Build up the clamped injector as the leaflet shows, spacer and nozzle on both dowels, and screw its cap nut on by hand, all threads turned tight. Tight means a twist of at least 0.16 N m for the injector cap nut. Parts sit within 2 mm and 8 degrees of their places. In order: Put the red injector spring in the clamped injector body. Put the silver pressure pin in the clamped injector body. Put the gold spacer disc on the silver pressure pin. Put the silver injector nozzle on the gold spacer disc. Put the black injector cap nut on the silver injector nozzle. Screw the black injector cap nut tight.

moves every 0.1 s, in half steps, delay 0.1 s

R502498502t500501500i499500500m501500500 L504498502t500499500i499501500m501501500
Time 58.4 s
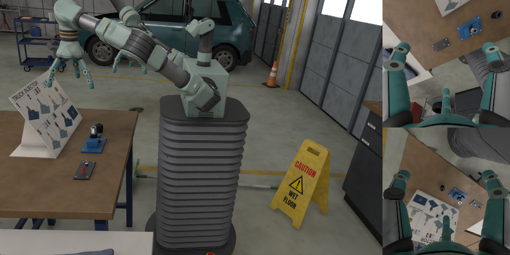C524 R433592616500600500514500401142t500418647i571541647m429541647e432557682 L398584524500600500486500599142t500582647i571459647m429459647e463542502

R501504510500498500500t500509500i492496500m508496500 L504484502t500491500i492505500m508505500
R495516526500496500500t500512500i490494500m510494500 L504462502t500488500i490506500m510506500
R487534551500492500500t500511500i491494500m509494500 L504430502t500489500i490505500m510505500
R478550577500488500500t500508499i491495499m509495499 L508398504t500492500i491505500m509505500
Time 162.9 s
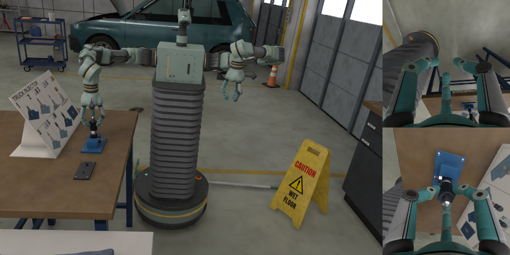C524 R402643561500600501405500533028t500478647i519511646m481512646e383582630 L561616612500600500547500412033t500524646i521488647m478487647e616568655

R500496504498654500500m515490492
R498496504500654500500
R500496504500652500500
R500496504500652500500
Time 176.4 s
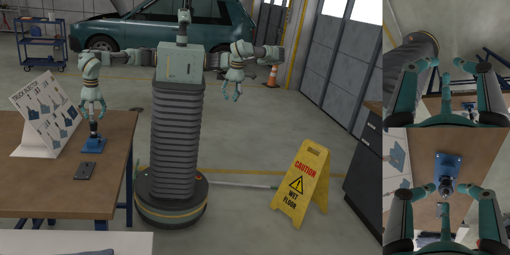C524 R402635562500600501596500472049t500468646i527517646m471515647e383587630 L561616612500600500547500412033t500524646i521488647m478487647e616568655

R523408565
R533424592
R542442614
R544456622
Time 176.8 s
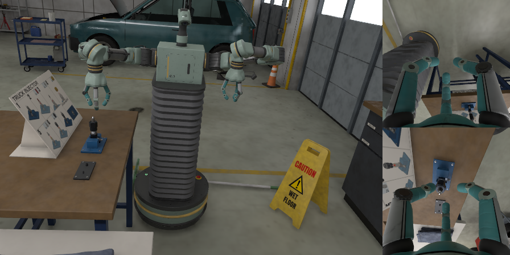C524 R406622571500600500596500472049t500468646i528517646m471516647e379579634 L561616612500600500547500412033t500524646i521488647m478487647e616568655

R544464618500500498500
R539472606
R530478583
R521484559
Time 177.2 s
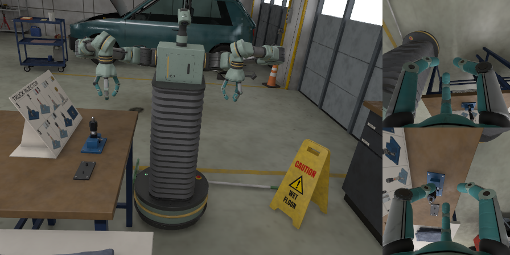C524 R411617587500600499596500472049t500468646i528517646m471516647e371578642 L561616612500600500547500412033t500524646i521488647m478487647e616568655

R512490535
hold
hold
hold
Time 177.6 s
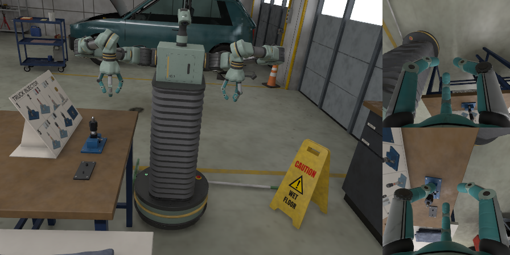C524 R414616594501600500596499471049t500468646i528517646m471516647e369578644 L561616612500600500547500412033t500524646i521488647m478487647e616568655

hold
hold
hold
hold
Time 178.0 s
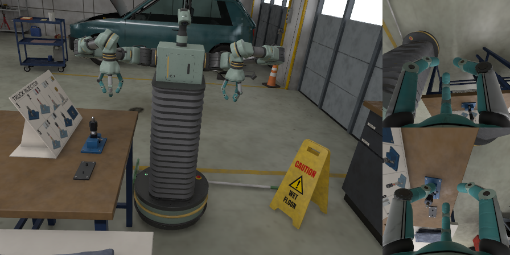C524 R414616594501600500596499472049t500468646i528517646m471516647e369578644 L561616612500600500547500412033t500524646i521488647m478487647e616568655

hold
hold
hold
hold
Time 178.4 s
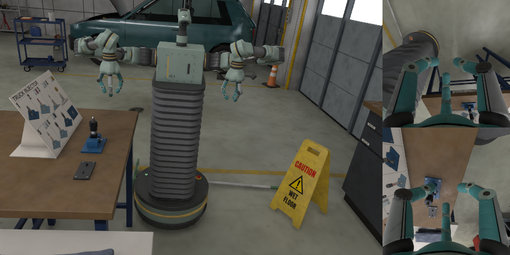C524 R414616594501600500596499472049t500468646i528517646m471516647e369578644 L561616612500600500547500412033t500524646i521488647m478487647e616568655

done
